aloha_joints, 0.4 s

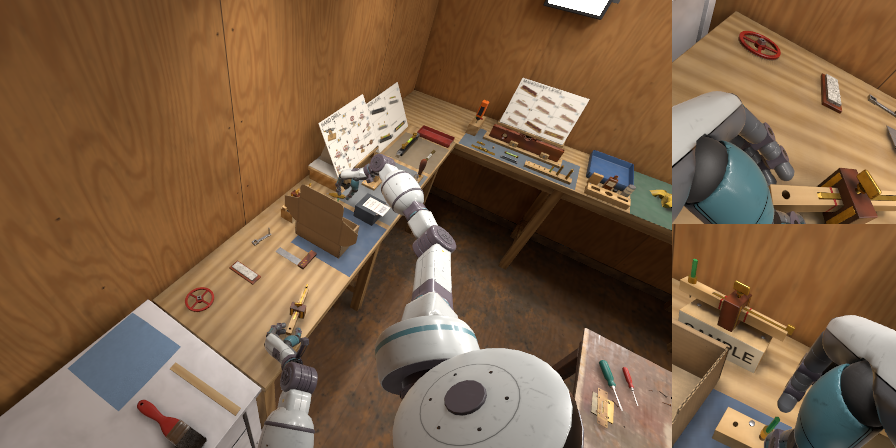R joints -32 59 81 52 93 -66 -36, 154 -1097 121, 15 7 -99, 81 -58 8, 10, tips 21 37 153, 23 79 155, 9 54 93. L joints 68 2 -88 109 15 -55 115, 380 -453 37, -34 -76 -55, -94 29 18, 34, tips 21 -31 153, 30 -85 155, 6 -85 155. Torso joints 483. Base. Camera 370 128 1191, -11 -69 -72, -99 5 11
[1.182, 0.041, -1.540, 1.896, 0.256, -0.957, 2.011, 0.28, 0.021, -0.031, 0.153, 0.030, -0.085, 0.155, 0.006, -0.085, 0.155, -0.563, 1.028, 1.415, 0.909, 1.630, -1.145, -0.633, 0.08, 0.021, 0.037, 0.153, 0.023, 0.079, 0.155, 0.009, 0.054, 0.093, 0.483, 0.000, 0.000, 0.000]

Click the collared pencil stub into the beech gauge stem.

[1.183, 0.042, -1.540, 1.895, 0.258, -0.955, 2.011, 0.29, 0.021, -0.031, 0.154, 0.030, -0.085, 0.155, 0.006, -0.085, 0.154, -0.554, 1.042, 1.403, 0.889, 1.624, -1.131, -0.643, 0.09, 0.022, 0.037, 0.153, 0.023, 0.080, 0.155, 0.009, 0.054, 0.093, 0.483, 0.000, 0.000, 0.000]
